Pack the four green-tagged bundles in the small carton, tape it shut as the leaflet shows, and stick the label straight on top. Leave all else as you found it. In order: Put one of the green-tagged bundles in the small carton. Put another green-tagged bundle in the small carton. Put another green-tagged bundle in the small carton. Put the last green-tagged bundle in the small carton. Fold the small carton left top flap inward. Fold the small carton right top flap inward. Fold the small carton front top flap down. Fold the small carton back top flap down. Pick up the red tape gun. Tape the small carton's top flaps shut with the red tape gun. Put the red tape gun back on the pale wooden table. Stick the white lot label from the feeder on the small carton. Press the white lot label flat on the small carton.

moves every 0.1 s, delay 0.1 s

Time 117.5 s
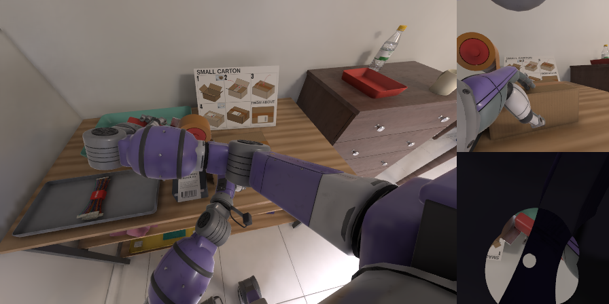C550 R438577351514481597472593523000t541567604i519536583m504534571r491530566e505567299 L512619323550563559524556420074t515497625i524409625m508406625r490460566e452608213 E478550

R478509496501500495500e477483492 Lm498507500
R487512498501500496500e484489494
R497510501500500497500t500502499e495492500 Lm498508500
R506504502e504495507 Lm498509500
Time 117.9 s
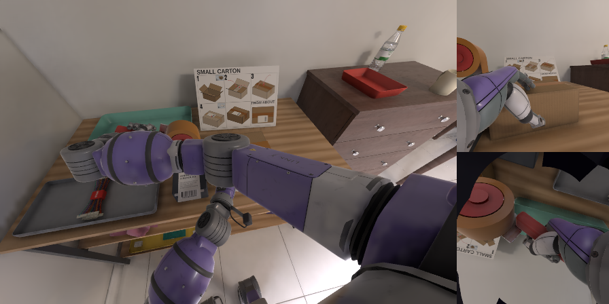C550 R430581349513477596479594526000t541569603i519537584m505534571r491529566e498562297 L512619323550563559524556421074t515497625i524409625m507406625r490460566e452608213 E478550

R511498503e511496511 Lm497509500
R512498503e511497511
R511505504t499501500i499497496e509499508 Lm497510500
R508514503
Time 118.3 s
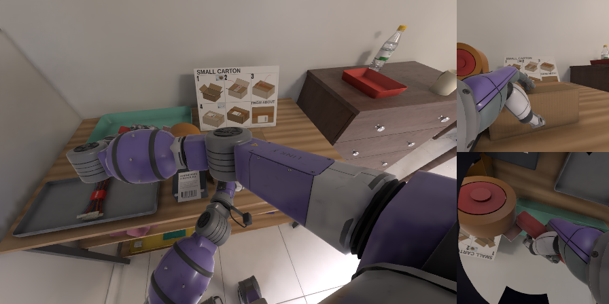C550 R433582350514478597476594525000t542569603i520538585m505533570r492529566e502561300 L512619323550563559524556420074t515497625i524409625m507407625r490460566e452608214 E478550

R505521503 Lm497511500
R503523502
R507516502500499498500 Lm497511500
R516499504498499505500
